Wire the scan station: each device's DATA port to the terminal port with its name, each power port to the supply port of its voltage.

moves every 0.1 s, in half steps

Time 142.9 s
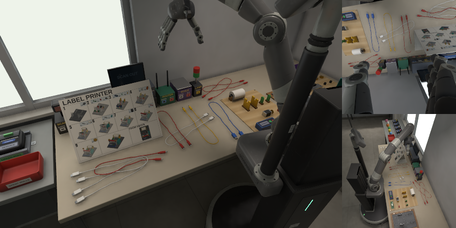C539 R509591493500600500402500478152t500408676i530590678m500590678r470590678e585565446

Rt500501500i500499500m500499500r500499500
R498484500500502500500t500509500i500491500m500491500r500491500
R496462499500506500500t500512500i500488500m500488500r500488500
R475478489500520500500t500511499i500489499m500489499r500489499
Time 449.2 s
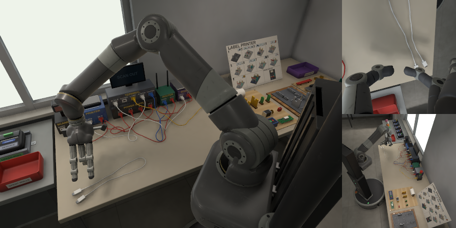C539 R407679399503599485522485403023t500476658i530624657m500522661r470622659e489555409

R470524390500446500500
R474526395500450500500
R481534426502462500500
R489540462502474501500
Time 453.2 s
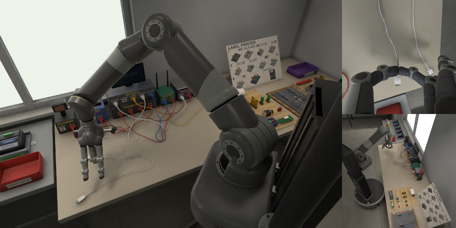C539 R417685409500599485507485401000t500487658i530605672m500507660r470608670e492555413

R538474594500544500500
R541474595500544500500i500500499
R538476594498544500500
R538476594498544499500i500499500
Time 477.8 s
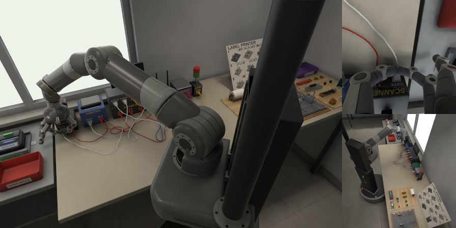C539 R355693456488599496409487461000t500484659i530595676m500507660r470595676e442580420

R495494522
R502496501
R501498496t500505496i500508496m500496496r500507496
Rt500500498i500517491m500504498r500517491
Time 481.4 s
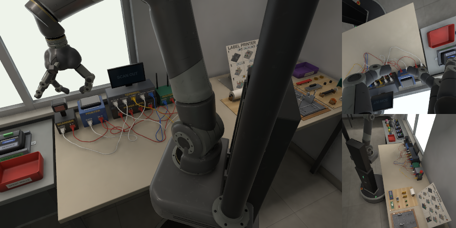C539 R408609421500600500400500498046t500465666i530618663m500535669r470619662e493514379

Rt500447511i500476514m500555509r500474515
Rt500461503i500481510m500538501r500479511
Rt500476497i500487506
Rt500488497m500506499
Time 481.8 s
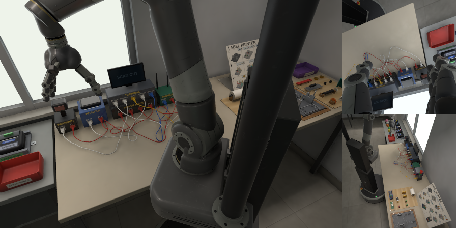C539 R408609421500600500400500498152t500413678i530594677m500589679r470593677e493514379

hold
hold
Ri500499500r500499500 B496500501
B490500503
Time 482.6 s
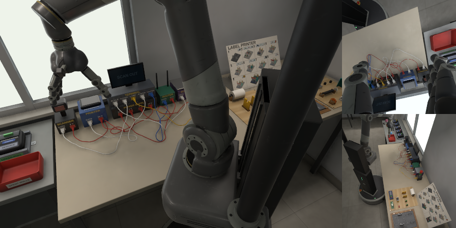C539 R417609416500600500400500496152t500407676i530590678m500591678r470590678e503514375

B457500509
B451500512
B446499514
B442499515
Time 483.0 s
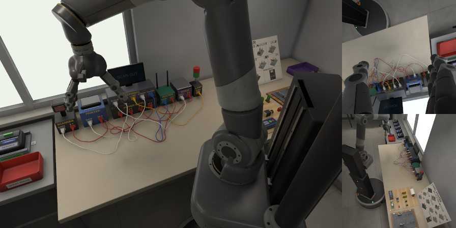C539 R436609406500600500400500492152t500407676i530590678m500591678r470590678e523514368

B438499514
B435499515
B432499517
B430499517
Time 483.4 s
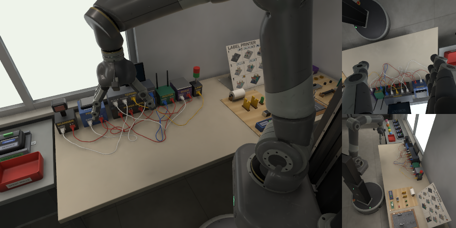C539 R461609393500600500401500488152t500407676i530590678m500591678r470590678e551514360

B429499517
B430499518
B430499518
B432499517
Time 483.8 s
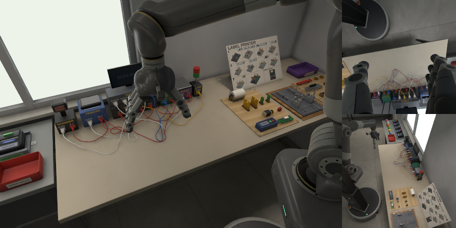C539 R490608381500600500402500482152t500407676i530590678m500591678r470590678e581514353

B433499516
B436499516
B439499515
B444499514
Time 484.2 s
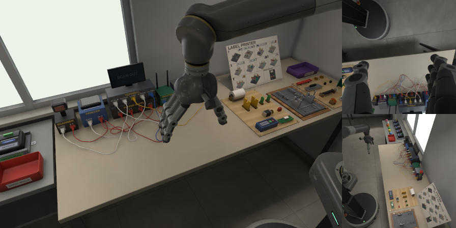C539 R517608371500600500403500477152t500407676i530590678m500591678r470590678e609514348

B448499513
B453499511
B459500509
B465500508
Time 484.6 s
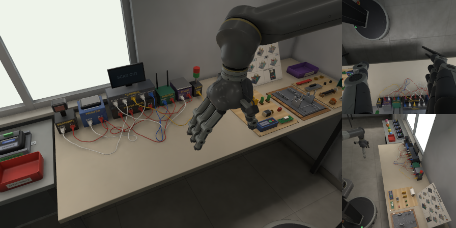C539 R537608365500600500403500474152t500407676i530590678m500591678r470590678e630513345

B471500508
B478500507
B485500504
B492500503
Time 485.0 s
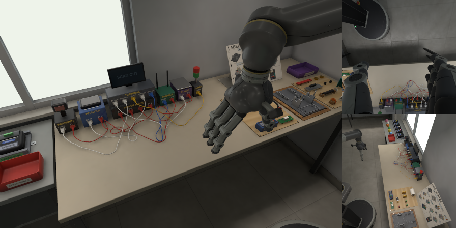C539 R546608362500600500404500472152t500407676i530590678m500591678r470590678e640513344

B499500500
B505500494
B511500486
B517500477
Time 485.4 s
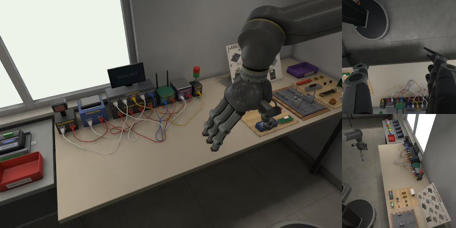C539 R545608365500600500403500474152t500407676i530590678m500591678r470590678e638513345

R499500502 B522499470
B527499463
B531499457
B536498450
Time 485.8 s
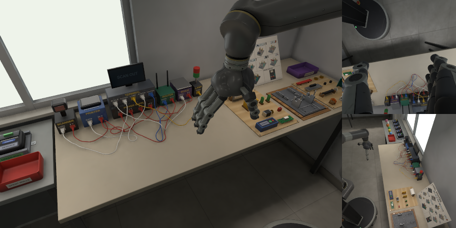C539 R538608381500600500401500485152t500407676i530590678m500591678r470590678e628513350

B541498443
R499502504 B544498439
B547497434
B550497428
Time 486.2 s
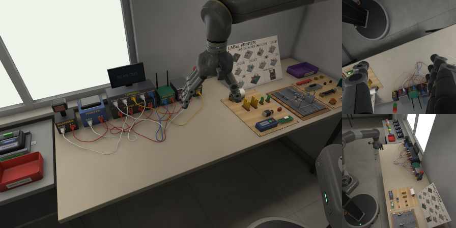C539 R531609410500600500400500505152t500407676i530590678m500591678r470590678e613514363

B553496426
B555496423
B556496422
B557495420
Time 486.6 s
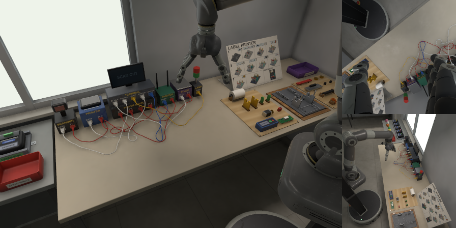C539 R529609447500600500404500528152t500407676i530590678m500591678r470590678e598514381

R502500501 B557495419
B557495421
R502498500 B556495422
B555496424
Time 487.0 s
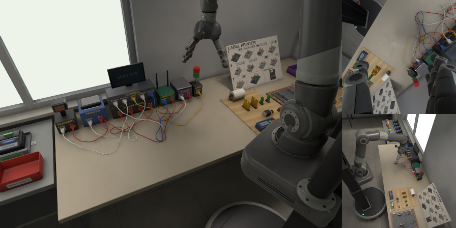C539 R538608486500600500414500552152t500407676i530590678m500591678r470590678e587514404

B553496427
B550496429
B548496433
B545497439
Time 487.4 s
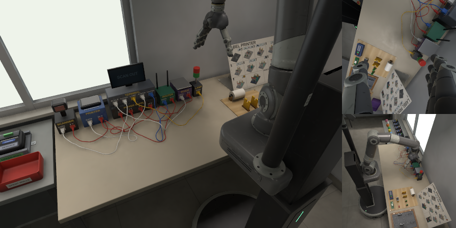C539 R553608517500600500428500569152t500407676i530590678m500591678r470590678e583514427

B540497445
R500500498 B536497449
B532498456
B527498465
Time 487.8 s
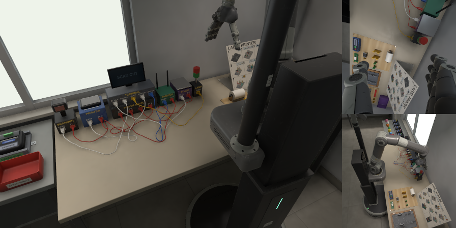C539 R568609538500600500441500580152t500407676i530590678m500591678r470590678e583514444

R498498499 B522498472
R499498496 B517499480
B511499487
R498500499 B505499493
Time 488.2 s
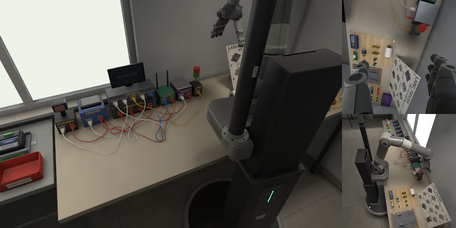C539 R576609546500600500446500584152t500407676i530590678m500591678r470590678e584514451

hold
R500498498
hold
hold
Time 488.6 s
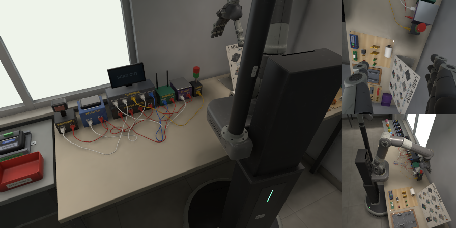C539 R575608546500600500447500585152t500407676i530590678m500591678r470590678e584514452

hold
hold
hold
hold
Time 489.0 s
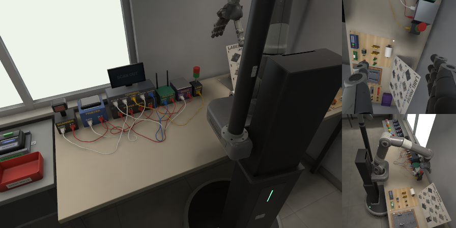C539 R576608547500600500447500585152t500407676i530590678m500591678r470590678e584514452

R508472506t500509500i500492500m500492500r500491500 B500500500
R520452516500502500500t500512500i500488500m500488500r500488500
R548470540500504500500t500511500i500489500m500489500r500489500
R575502567500504500500t500509499i500490499m500490499r500489499
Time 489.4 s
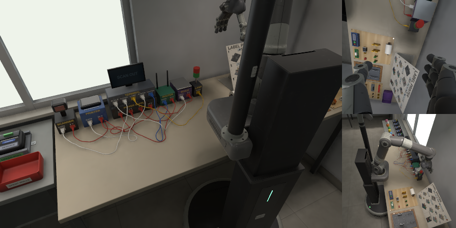C539 R581602551500600500448500585138t500418676i530579679m500579679r470579678e585514454

R588520580500506500500t500508500i500489500m500490500r500489500
R590522578500506500500t500507500i500489500m500490500r500489500
R587518574500504500500t500507500i500488500m500489500r500488500
R587518574502504500500t500507500i500489500m500489500r500488500
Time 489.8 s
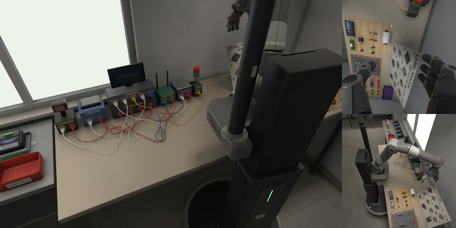C539 R600606568500600499451501587118t500426676i530566678m500567678r470566678e592522471

R588520576502506500500t500508500i500489500m500489500r500488500
R588518576502506500500t500508500i500489500m500489500r500488500
R588518576502506500500t500509500i500488500m500489500r500488500
R583518575502504500500t500510500i500488500m500489500r500488500
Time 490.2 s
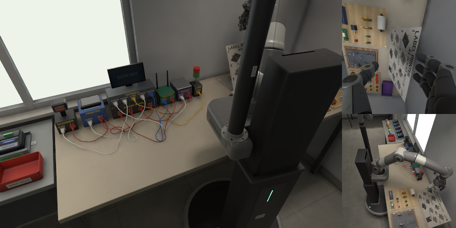C539 R620610584500600499455500589096t500434676i530553678m500554678r470551678e600536488

R567522567502504500500t500510500i500488500m500488500r500488500
R551524558501504498500t500511500i500488500m500488500r500488500
R530526550t500510500i500488500m500488500r500488500
R508530543502502500500t500510500i500488500m500488500r500488500
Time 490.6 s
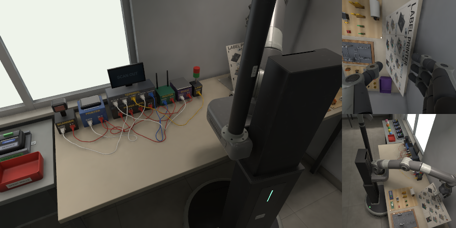C539 R632615598500600499457501590071t500446677i530538678m500540678r470537678e606555503

R495534538t500511500i500487500m500487500r500489500
R486534536t500512500i500494500m500489500r500495500
R486530528t500512500i500494500m500494500r500496500
R493516514t500513500m500497500
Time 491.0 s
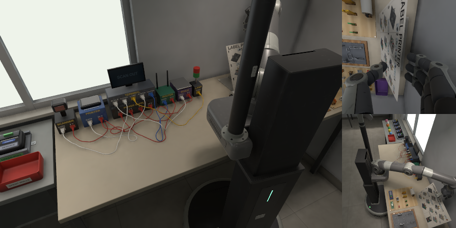C539 R630623605500600500458500591045t500458677i530528678m500527679r470528678e605569511

Rt500513500i500498500r500498500
Rt500503499i500498500m500498500r500498500
Rt500504498i500497499m500497499r500497499
Rt500502499i500500499m500499500r500499500
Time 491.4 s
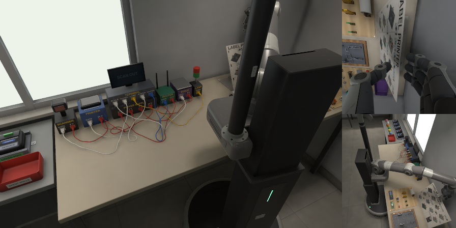C539 R630623606500600500458500591035t500467676i530525678m500525678r470525678e605569511

R502502500t500507499i500498499m500498499r500498499
R501516498500502500500t500506500i500497500m500496500r500496500
R501536498500506500500t500504500
R501542498t500503501
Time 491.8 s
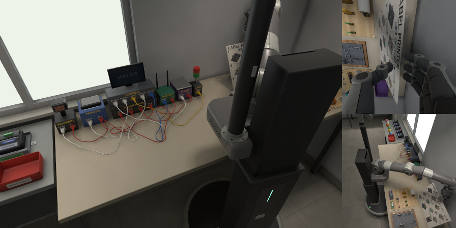C539 R630627605500600500460500592025t500473675i530522678m500522678r470522678e605567510

R501540498t500504500
R500536500t500504500
R500534500t500507498i500496499m500496499r500496499
R500522500t500502500i500499500m500499500r500500501
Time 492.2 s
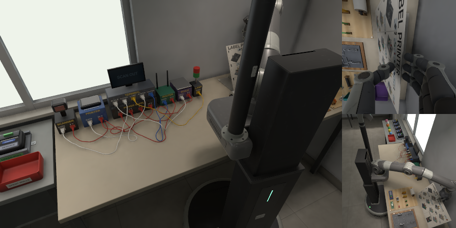C539 R630635605500600500460500592020t500477675i530521678m500520678r470520678e606566509

R500508500t500505498i500498499m500497499r500498499
Rt500499501i500501501m500502501r500502501
Rt500501501i500499501m500498500r500497500
Rt500502502i500497501m500496501r500497501
Rt500503501i500495500m500495500r500495500
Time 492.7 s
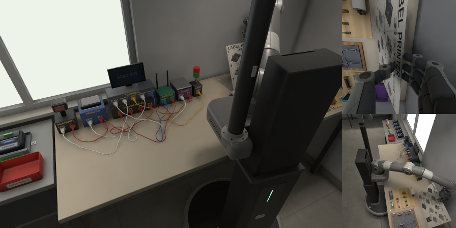C539 R630636605500600500460500592015t500479676i530519678m500518678r470518678e606566509

Rt500505500i500495500m500495500r500495500
Rt500506500i500495500m500494500r500495500
Ri500495500m500495500r500495500
Rt500505500i500495500m500498500r500495500
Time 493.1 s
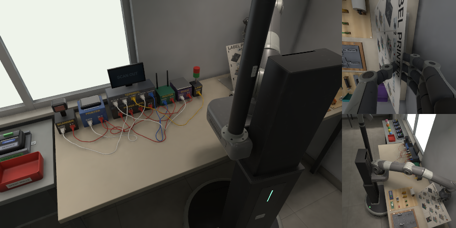C539 R630636605500600500460500592004t500485676i530513678m500512679r470513678e606566509

Rt500505500i500495500m500501500r500494500
Rt500504498i500498499m500497499r500498499
Rt500512495i500494497m500491497r500493497
Rt500520490i500489495m500486495r500489495
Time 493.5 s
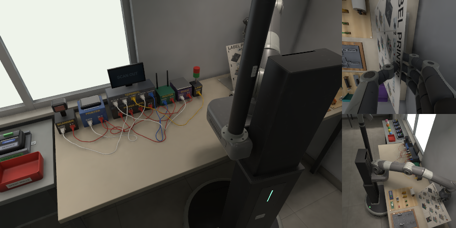C539 R630637605500600500460500592000t500487676i530511678m500511678r470511679e606566509

Rt500523488i500488494m500486494r500487494
Rt500523488i500487494m500486494r500486494
hold
Ri500488495r500487494
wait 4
R499498502
hold
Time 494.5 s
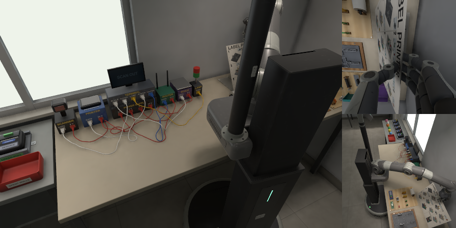C539 R630637605500600500460500592000t500488675i530510678m500510678r470510678e606566510

hold
hold
hold
R513482474
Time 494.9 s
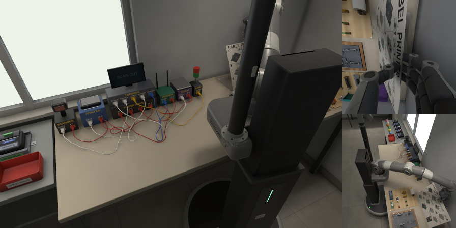C539 R630636605500600500460500592000t500488675i530510678m500510678r470510678e606566510

R523464447
R530452434
R529452438
R526452443
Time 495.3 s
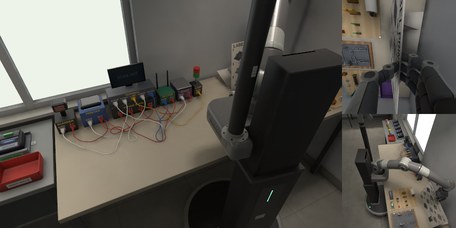C539 R636628593500600500460500592000t500488675i530509677m500508677r470509677e608549498

R522442446e509448451
R519420457e505460462
R513404468e498472474
R516406463
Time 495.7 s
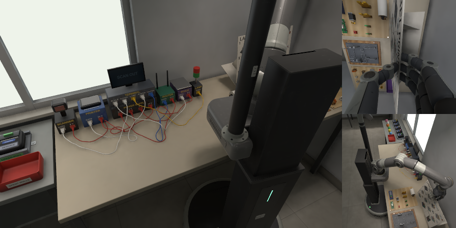C539 R640612583500600501460499592000t500488675i530509677m500508677r470508677e609539489

R524420445
R535448422
R540476408
R528492401
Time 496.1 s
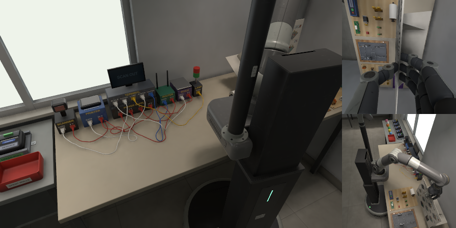C539 R647600567500600501460499592000t500488675i530508677m500508677r470508677e608529476

R507496400
R470498408
R437498422
R414498440
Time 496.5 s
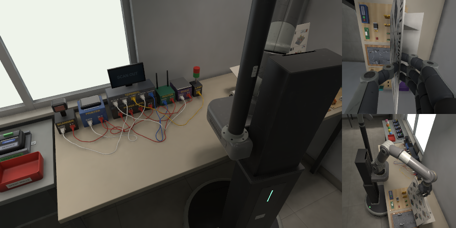C539 R642600547500600501460499592000t500488675i530509677m500508677r470508677e600517458

R405496452
R404496457
R403498455
R401498455
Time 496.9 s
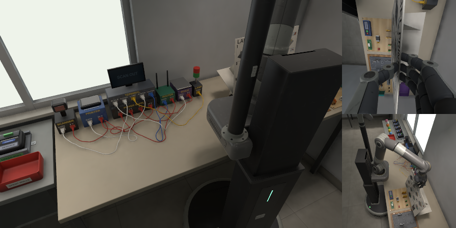C539 R620600536500600501460500592000t500488675i530509677m500508677r470508677e590512444

R402498457
R404498457
R403498455m500489496r500490496
R403498455
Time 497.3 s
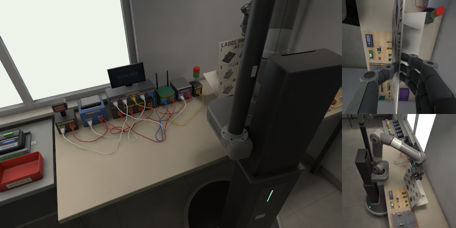C539 R599600527500600501460500592000t500488675i530509677m500508677r470508677e582510431

R403498455498498500500
R404498457
R404498457
R403498455500500502500e477504456
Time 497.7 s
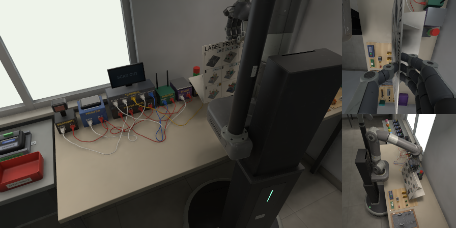C539 R577600517501600500460500592000t500488675i530509677m500508678r470509677e577510420

R403498455
R403498455
R404498457
R406498456
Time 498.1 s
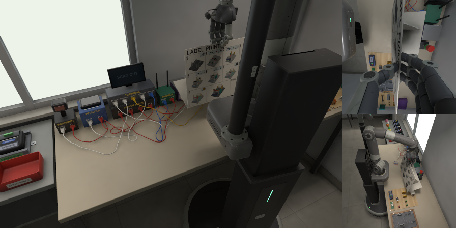C539 R555600507500600501460500591000t500488675i530509677m500508678r470509677e574511412

R404498457
R403498455
R403498455
R404498457e493500497
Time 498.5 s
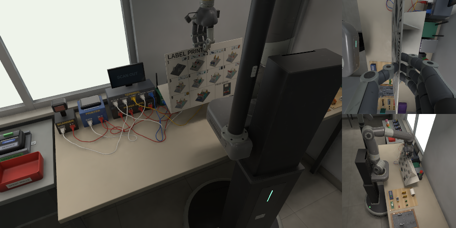C539 R533600497501600500460500592000t500488675i530509677m500508678r470509677e573511409

R413498461
R447498475
R484498491
hold
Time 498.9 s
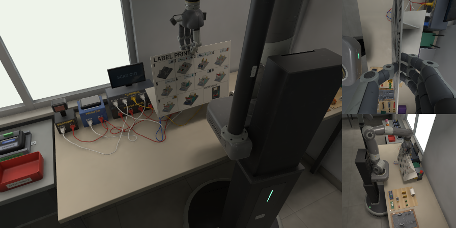C539 R521600491500600500460500592000t500488675i530508677m500508678r470509678e573511410

R502498501
R493498497
R459498483
R422498465
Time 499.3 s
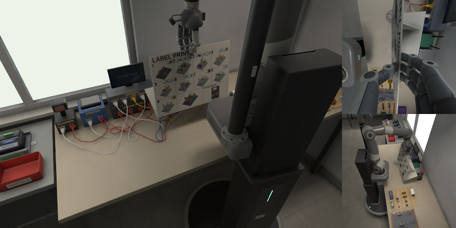C539 R517600490500600500460500592000t500488675i530509677m500508678r470509677e573511411

R403498455
R401498455
R404498457
R404498457
